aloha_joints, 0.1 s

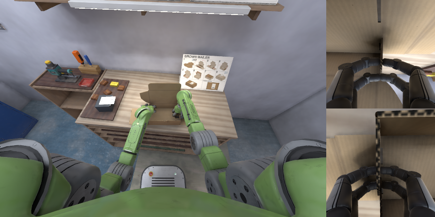R joints -8 0 56 30 34 -104 -50, 524 -122 -1, 2 1 -100, -1 100 1, 0, tips 19 -9 129, 18 5 129, -18 7 129, -18 -8 129. L joints -14 -17 34 83 8 -69 -56, 565 118 55, 69 -2 -73, 1 100 -1, 0, tips 18 9 130, 18 -7 129, -18 -6 127, -18 5 127. Torso joints 737. Base. Head 0 57. Camera 75 11 776, 56 0 -83, 0 -100 1
[-0.248, -0.301, 0.589, 1.456, 0.147, -1.202, -0.969, 0.00, 0.018, 0.009, 0.130, 0.018, -0.007, 0.129, -0.018, -0.006, 0.127, -0.018, 0.005, 0.127, -0.143, -0.003, 0.981, 0.532, 0.588, -1.823, -0.864, 0.00, 0.019, -0.009, 0.129, 0.018, 0.005, 0.129, -0.018, 0.007, 0.129, -0.018, -0.008, 0.129, 0.737, 0.000, 0.000, 0.000, 0.002, 0.995]

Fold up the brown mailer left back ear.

[-0.243, -0.286, 0.591, 1.436, 0.163, -1.221, -0.972, 0.03, 0.018, 0.012, 0.130, 0.018, -0.010, 0.129, -0.018, -0.007, 0.129, -0.018, 0.008, 0.129, -0.143, 0.013, 0.950, 0.517, 0.580, -1.804, -0.873, 0.00, 0.019, -0.003, 0.125, 0.018, -0.005, 0.123, -0.018, -0.007, 0.123, -0.018, 0.006, 0.123, 0.736, 0.000, 0.000, 0.000, 0.001, 0.993]
